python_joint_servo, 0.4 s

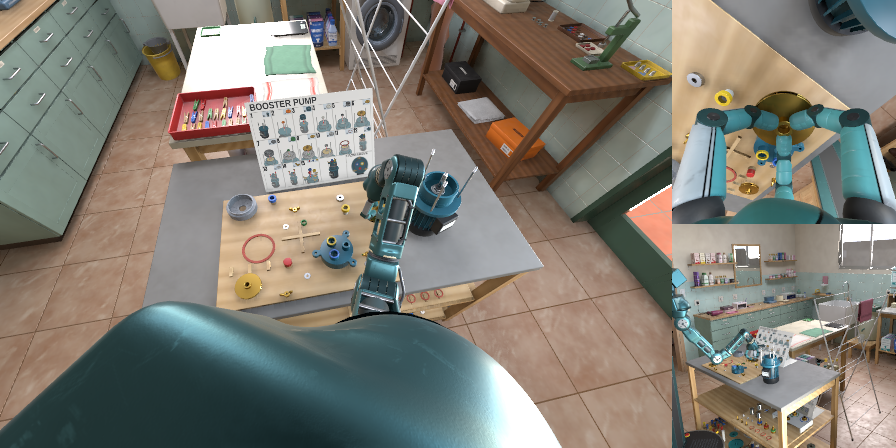R joints -19 29 104 19 -96 157, 516 188 126, 1 0 -100, -64 -76 0, 16, tips 0 -16 135, 14 8 136, -15 9 136. Torso joints 636. Base. Head 34 57. Camera 88 40 737, 45 31 -84, 56 -83 0
arm.servo_j([-0.330, 0.498, 1.807, 0.338, -1.669, 2.745])
arm.gripper.move(0.016)
arm.move_thumb(0.000, -0.016, 0.135)
arm.move_index(0.014, 0.008, 0.136)
arm.move_middle(-0.015, 0.009, 0.136)
torso.move(0.636)
base.move(0.000, 0.000, 0.000)
head.move(0.600, 0.999)

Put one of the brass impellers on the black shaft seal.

arm.servo_j([-0.288, 0.740, 1.798, 0.341, -1.889, 2.837])
arm.gripper.move(0.001)
arm.move_thumb(0.000, -0.008, 0.130)
arm.move_index(0.001, 0.001, 0.127)
arm.move_middle(-0.002, 0.002, 0.126)
